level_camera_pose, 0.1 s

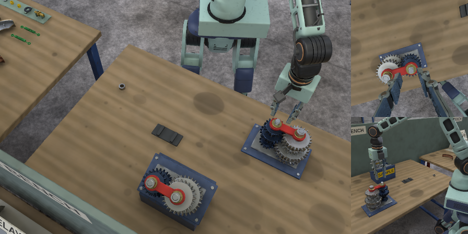R 325 902 569, 1 100 0, -85 1 53, 40. Base. Camera 1131, 0 85 52, 100 0 0
R581725392501600500415501553040 B500500500

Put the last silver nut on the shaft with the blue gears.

R570727398501600501415500553040
